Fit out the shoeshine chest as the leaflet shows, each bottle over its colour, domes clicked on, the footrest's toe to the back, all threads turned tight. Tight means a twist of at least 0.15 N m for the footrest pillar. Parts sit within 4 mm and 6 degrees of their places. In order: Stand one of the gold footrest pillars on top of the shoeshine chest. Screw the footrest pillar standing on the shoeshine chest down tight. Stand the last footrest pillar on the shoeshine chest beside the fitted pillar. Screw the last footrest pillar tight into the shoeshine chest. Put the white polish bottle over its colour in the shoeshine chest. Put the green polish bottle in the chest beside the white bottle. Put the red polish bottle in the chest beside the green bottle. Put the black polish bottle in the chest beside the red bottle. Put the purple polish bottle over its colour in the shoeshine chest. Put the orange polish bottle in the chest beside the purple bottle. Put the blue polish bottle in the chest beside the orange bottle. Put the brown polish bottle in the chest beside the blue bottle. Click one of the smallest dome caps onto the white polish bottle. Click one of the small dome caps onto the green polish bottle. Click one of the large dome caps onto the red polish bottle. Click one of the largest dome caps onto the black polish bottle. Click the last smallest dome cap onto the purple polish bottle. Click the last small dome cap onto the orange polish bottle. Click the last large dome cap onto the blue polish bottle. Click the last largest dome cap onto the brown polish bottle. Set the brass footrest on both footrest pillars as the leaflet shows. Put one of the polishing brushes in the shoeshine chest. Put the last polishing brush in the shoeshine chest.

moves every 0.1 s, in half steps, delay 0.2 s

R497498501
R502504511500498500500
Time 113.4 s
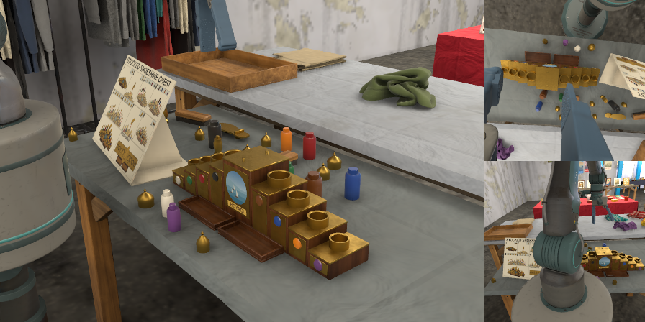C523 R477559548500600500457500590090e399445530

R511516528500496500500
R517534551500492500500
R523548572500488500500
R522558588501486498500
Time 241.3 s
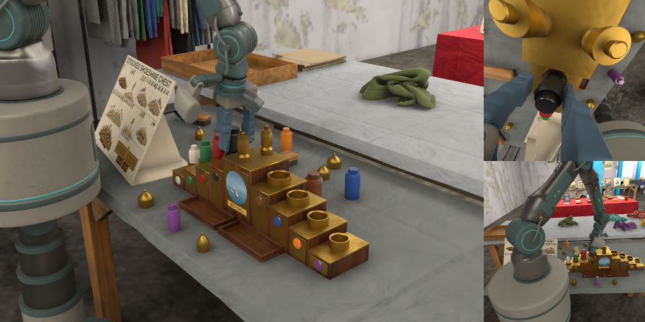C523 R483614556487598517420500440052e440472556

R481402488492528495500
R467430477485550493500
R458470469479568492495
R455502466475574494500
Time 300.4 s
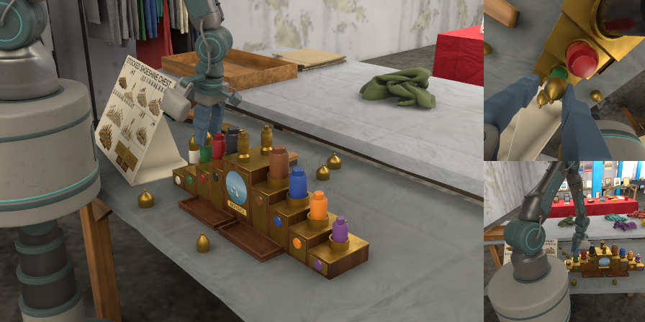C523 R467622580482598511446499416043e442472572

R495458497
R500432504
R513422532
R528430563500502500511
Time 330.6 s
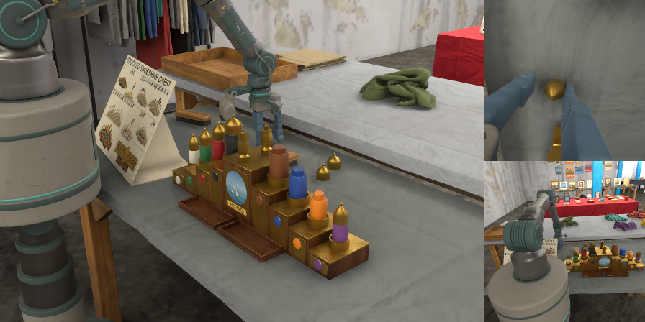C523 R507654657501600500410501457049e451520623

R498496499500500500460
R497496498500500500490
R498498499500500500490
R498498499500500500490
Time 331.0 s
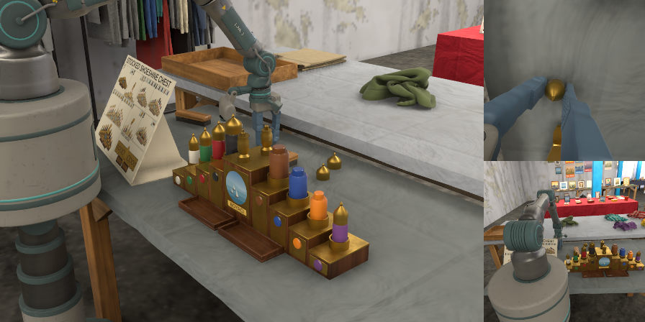C523 R507654657501600500410501457031e451519623

hold
hold
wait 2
R500474496
R503450488
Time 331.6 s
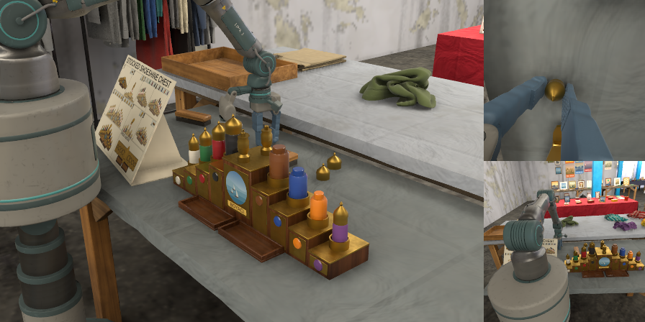C523 R507654657501600500410501457031e451520623

R515432465
R527432436
R537434412
R540438397
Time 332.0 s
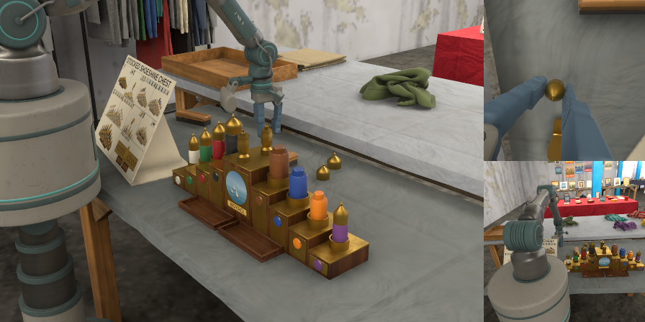C523 R510642650501600500410501457031e451509618

R540444390
R538448389
R535452387
R531452385499498502500
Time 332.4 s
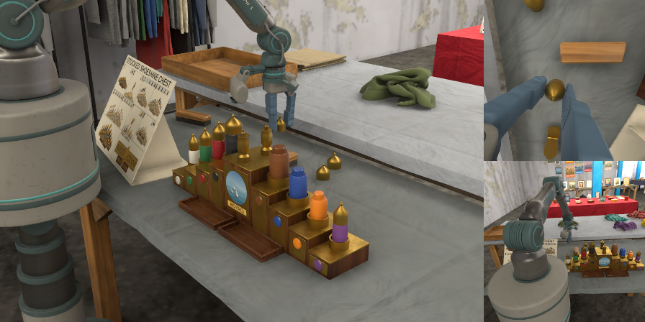C523 R518631628501600501410501457031e454500603

R528456382
R528458382
R523460382
R522460381
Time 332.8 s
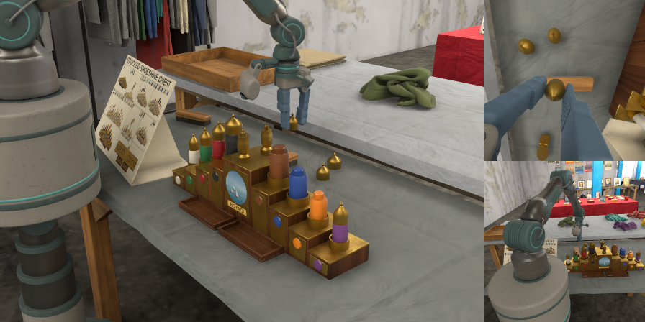C523 R525622603500600501410500456031e456494589

R520462380
R517462380
R514466378
R511468379
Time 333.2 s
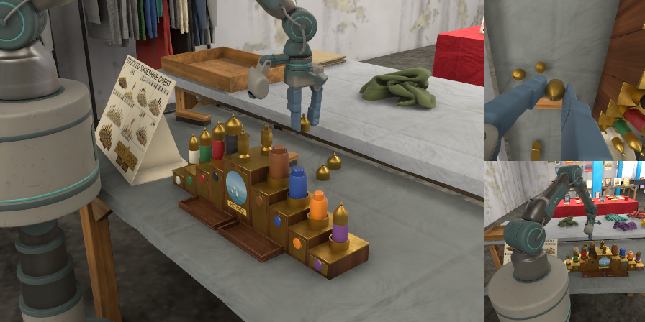C523 R529614578500600501410500456031e455490574

R509470378
R505470377498498499500
R502474375
R502478375
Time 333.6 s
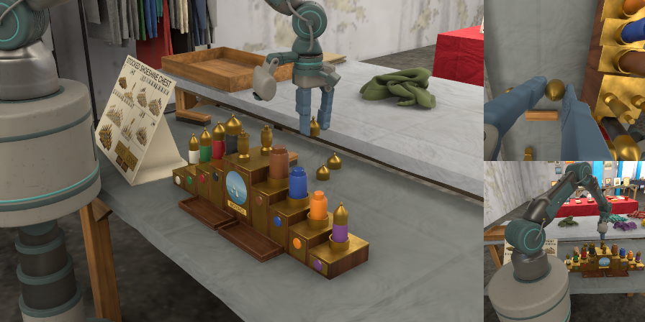C523 R531609552500600501410500456031e454489560

R497484375499500502500
R494490375
R489500376
R487510380
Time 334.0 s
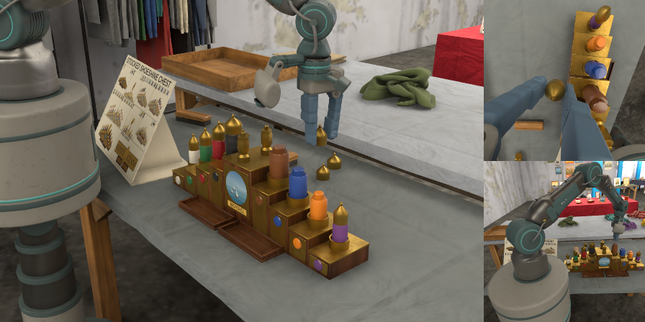C523 R531606525499600501411500455031e453492546

R486526399
R487538423
R490544456
R493540481
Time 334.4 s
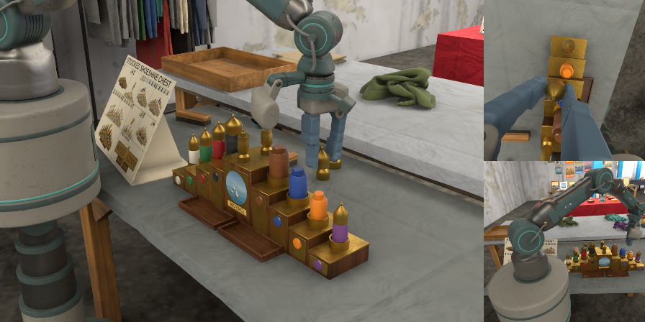C523 R529611503499600501411500455031e453500535

R498522496
R497506501
hold
hold
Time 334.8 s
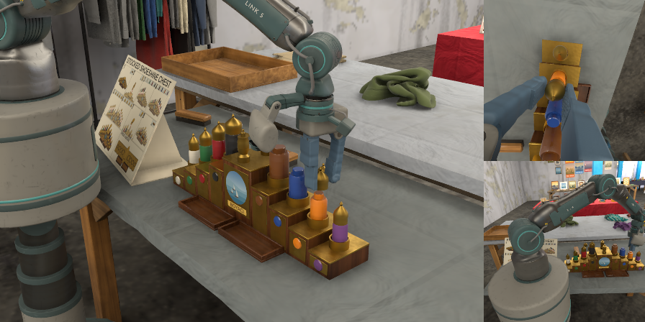C523 R529617500499600501410499455031e454503533

hold
hold
R496496502
R495496504
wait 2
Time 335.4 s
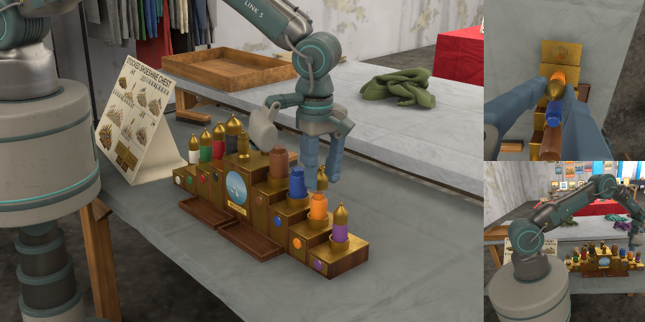C523 R528617501499600501410500456031e454503533

hold
R497502501
R496508502
R496516502
R497520501
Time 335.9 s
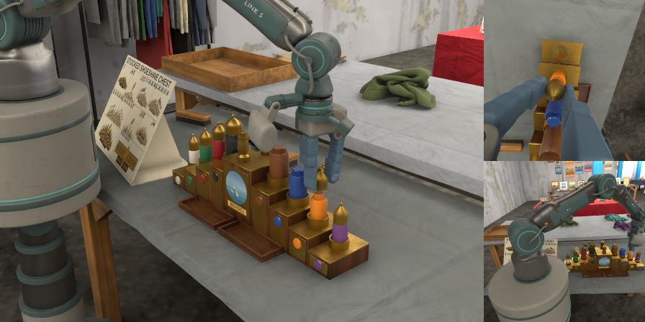C523 R528618501499600501410499456031e454504533

R497524501
R497522501
R497518501499500497500
R497518501
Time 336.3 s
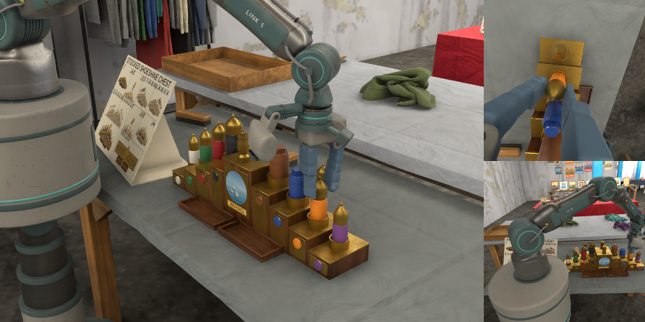C523 R528623501499600501410500456031e455506532

hold
hold
R496506502
R496498502501500503512
R496496502
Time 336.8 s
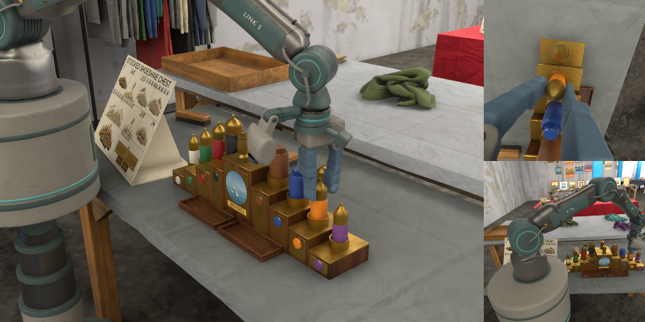C523 R528623501501600501411501455031e455506532

hold
hold
hold
R494492498
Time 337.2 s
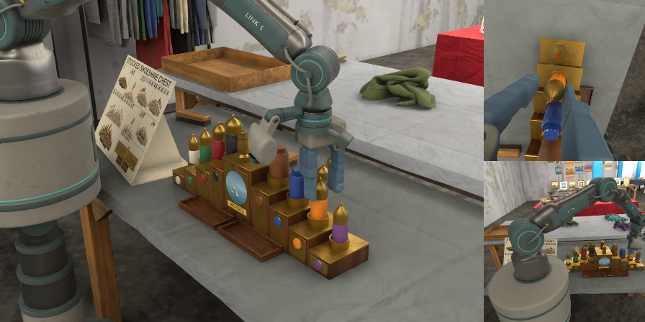C523 R528623501500600501411500455043e455506532

R494484498
R494454498
R497428508
R502422544
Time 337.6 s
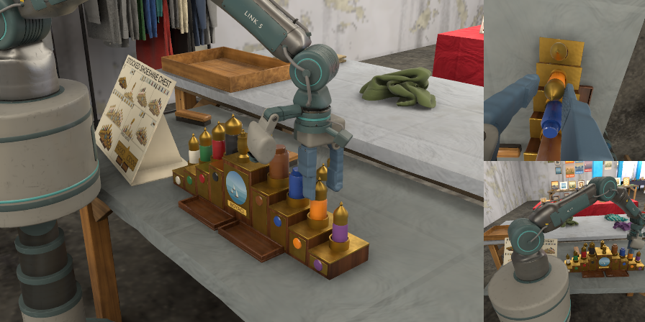C523 R528621501500600501411500455043e454503532

R510434585
R515460614
R516484624499500502510
R515502628
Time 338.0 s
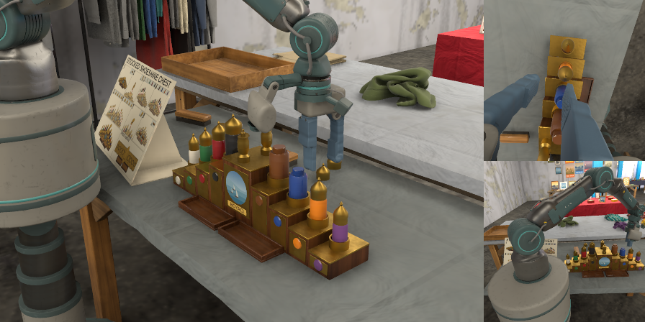C523 R529607512500600501411501455043e452493542

R518508628
R516514627501500498500
R516520627
R515526626
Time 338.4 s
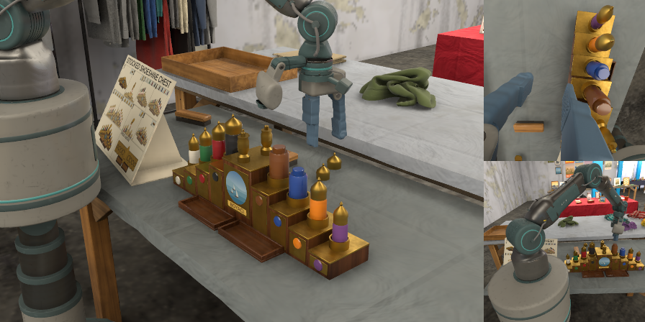C523 R534608539499600500410499456053e455492556

R516532624500502500500
R515540621
R515548617
R514560608
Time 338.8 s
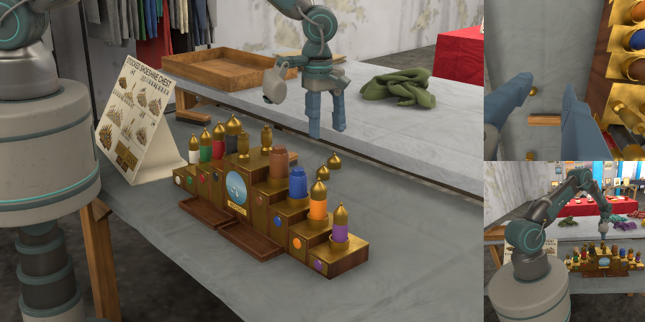C523 R538614565499600499410499456053e460498570

R512570600
R508576576
R505576551
R502564527
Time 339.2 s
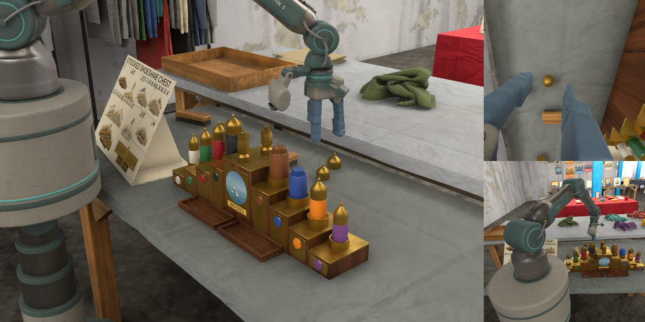C523 R541628587499600499410499456053e464512581

R500548512
R498524503
hold
hold
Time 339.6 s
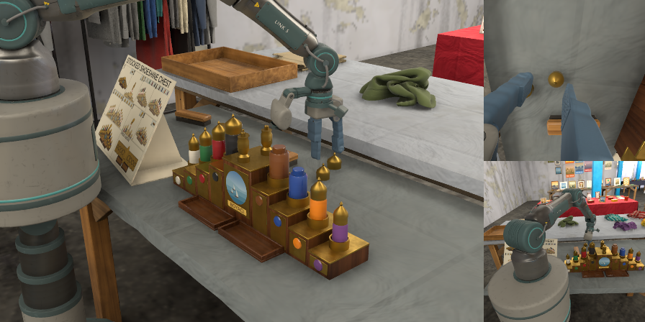C523 R542641592499600500410499456053e466521583

hold
hold
hold
R494518498499502497500
R491538499
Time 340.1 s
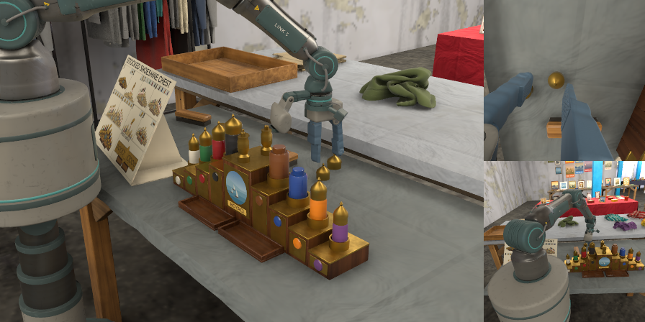C523 R542641592500600500410500456053e466521583

R493552500499502497500
R501546503
R501534503
R502516501500500500500
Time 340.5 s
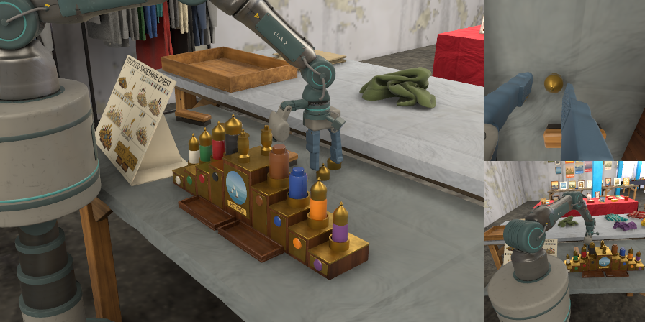C523 R542650592501600500409501458053e467527583

R500502500
R497500501
hold
R497496501500500500460
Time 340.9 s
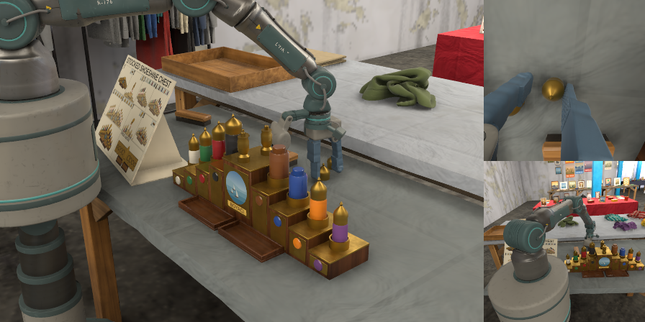C523 R542654592501600500409500458053e467530583

R497496501500500500460
R497496501500500500460
hold
R497496501500500500463
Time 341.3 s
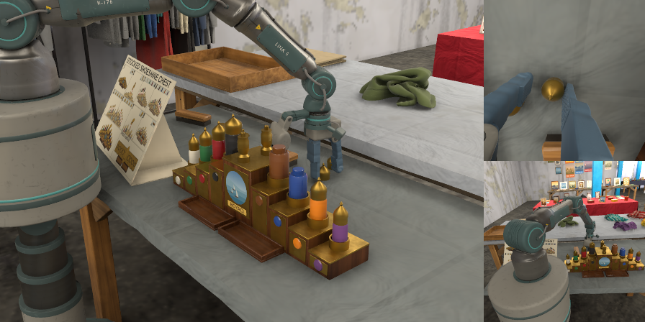C523 R542654593501600500409500458046e467530583

hold
hold
hold
hold
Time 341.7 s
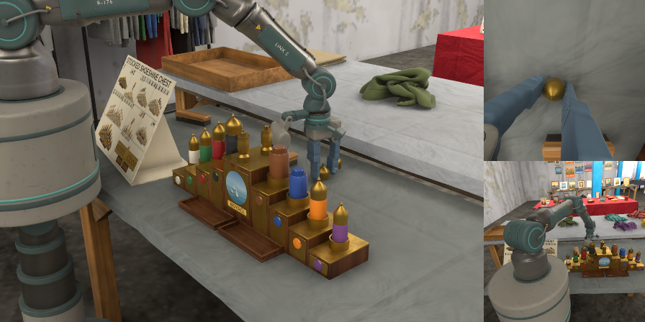C523 R542654593501600500409500458035e467530583

hold
R497474501
R499448497
R504418483
R505404466
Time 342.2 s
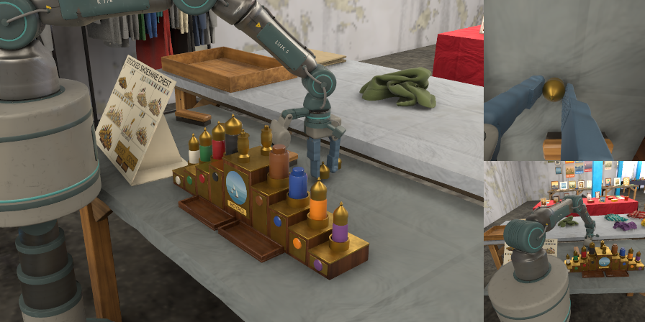C523 R543649592501600500409501458035e467526583

R508398439
R508404420
R504414405
R498422399499498502500
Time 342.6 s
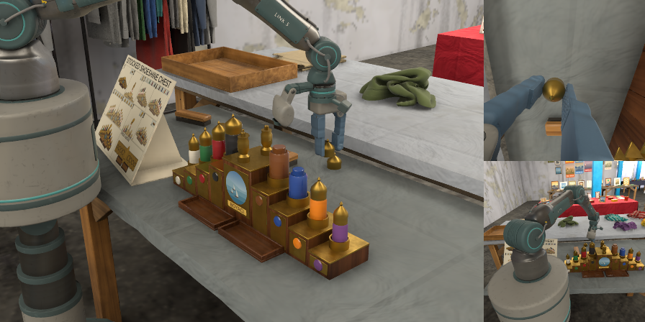C523 R545629581501600500409501458035e465512576

R491430392
R486436389
R477444388500498500500
R467448389
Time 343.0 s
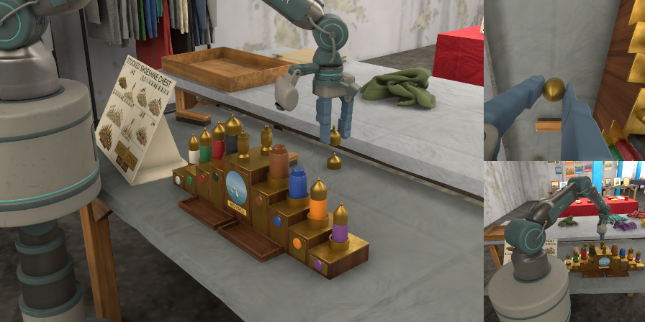C523 R543615558500600500410500457035e461502564

R458452388499500502500
R448458388499500502500
R439470392501498503500
R433478398
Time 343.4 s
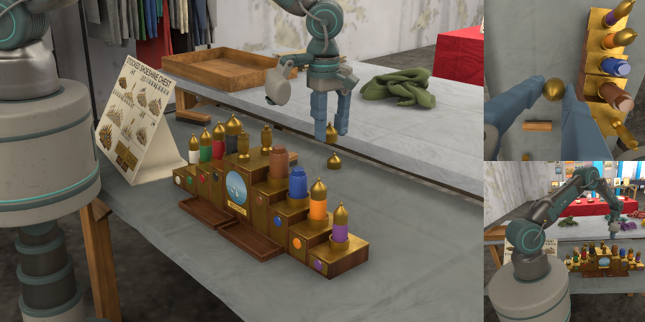C523 R535605534500600501410500456035e455492551

R435492413
R440506431
R456522458
R475528477
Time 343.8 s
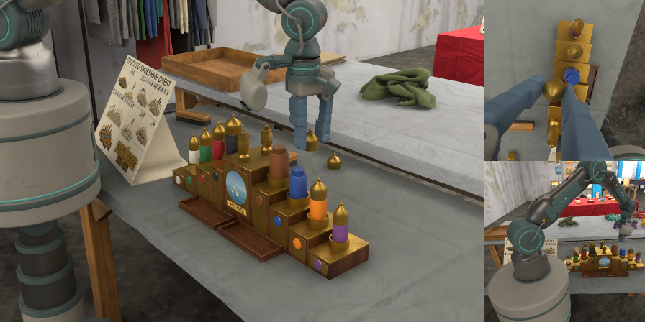C523 R522604516500600501411500455035e448486541

R488520492
hold
hold
R497496501
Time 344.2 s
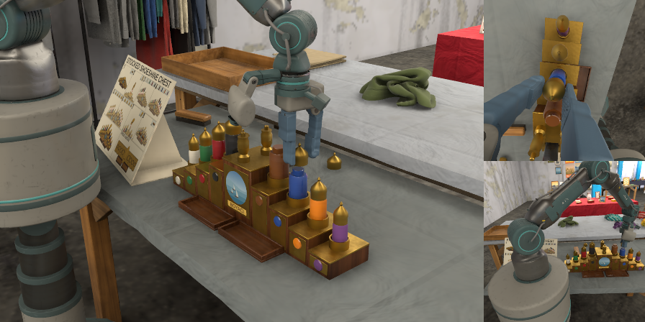C523 R519609513499600501411500455035e448487539

R497498501
R497504501
R496510502498500499500
R496516502
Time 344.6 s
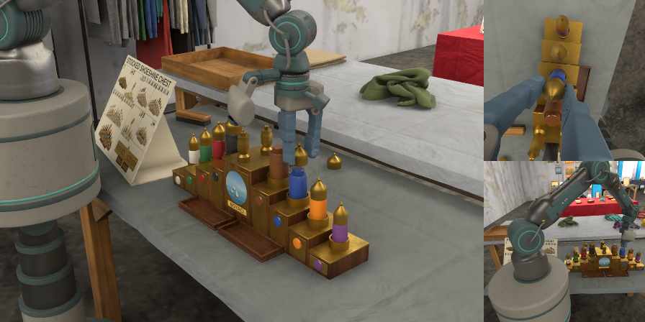C523 R518609512499600501411500455035e448487539

R497520501
R497522501
R497522501
R497518501
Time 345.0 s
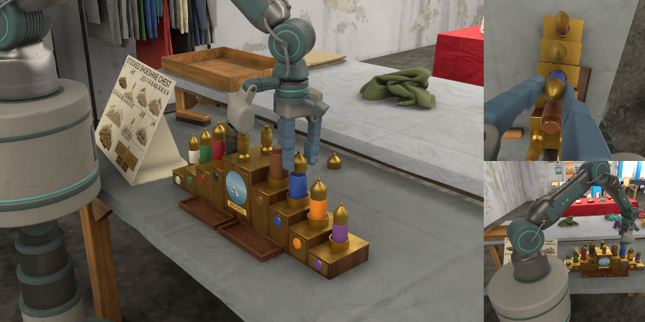C523 R518614513499600500411499455035e449490539

R497520501
hold
R497518501499500502500
hold
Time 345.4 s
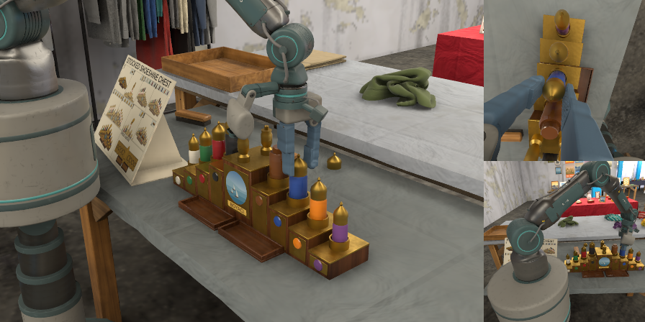C523 R518615512501600500411501455035e450490539

hold
R494508501
R494498501498500503512
hold
R494498501
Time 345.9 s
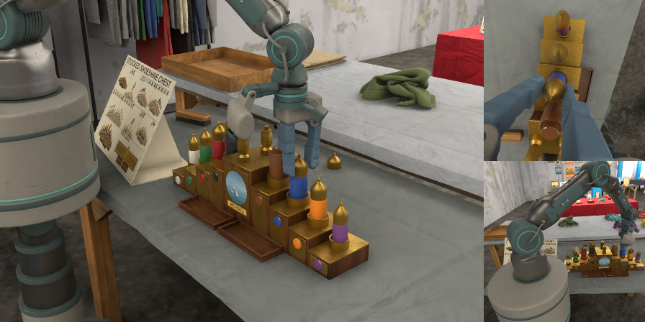C523 R519615512501600500411501455035e450490539

hold
R496494502
hold
hold
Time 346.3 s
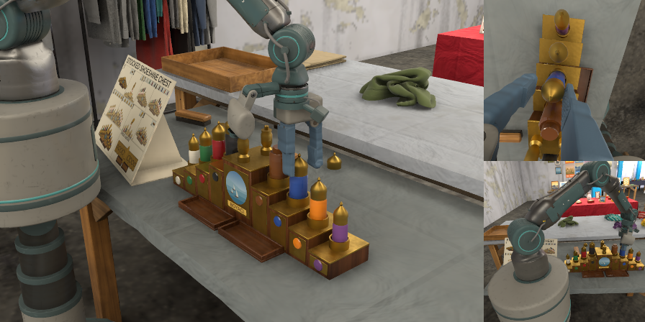C523 R518615513500600500411499455047e450490539

R496494500
R494484498
R494454498
R497428508501502498500
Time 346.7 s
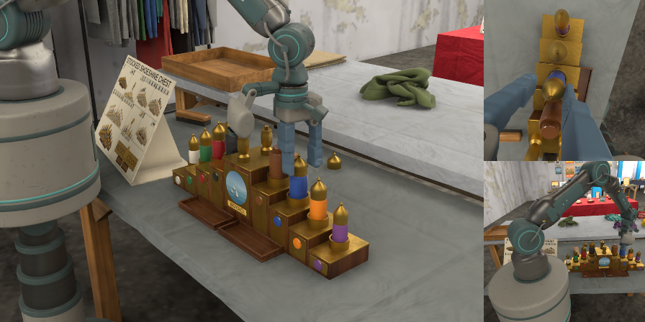C523 R518614512499600499411499455047e449489539

R510426547503512499500
R526442590506522499500
R537468616506526499500
R537492624508528498511
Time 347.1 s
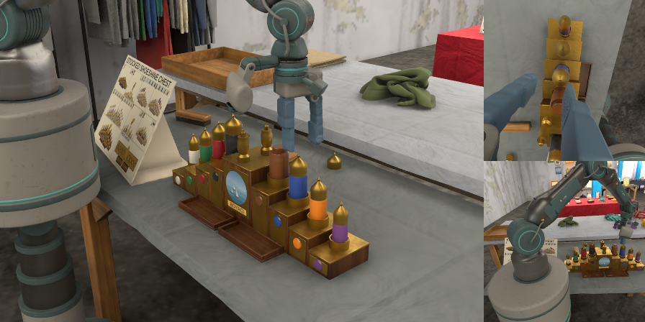C523 R521600522501600501407501463047e446481545

R538508626508530498500
R536514625508532498500
R537518628508530498500
R536522625508530498500
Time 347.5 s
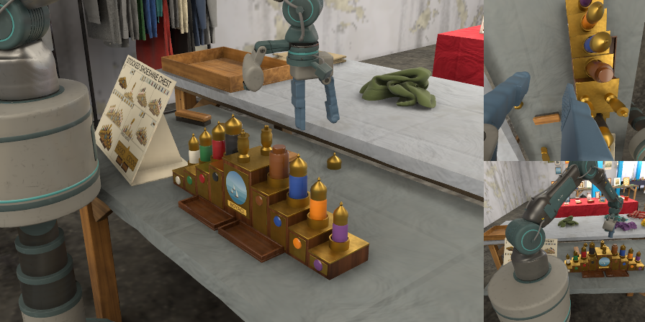C523 R529601547502600506401503484058e450483557

R537526624510530499500
R536532623510530499500
R536536623510528499500
R535540620508528498500
